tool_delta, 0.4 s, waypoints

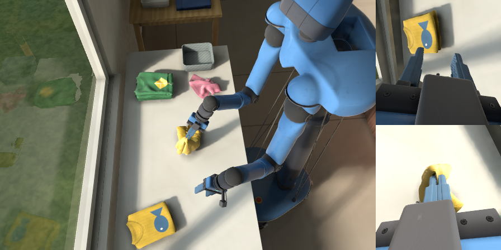R -62 1434 914, -49 83 -26, -84 -37 41, 3. L -1 1417 603, -57 82 7, 82 57 -2, 49. Base. Camera 1676, -4 83 56, 100 5 0

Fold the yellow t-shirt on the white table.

R506487516502500500497 L500501500 B500500500
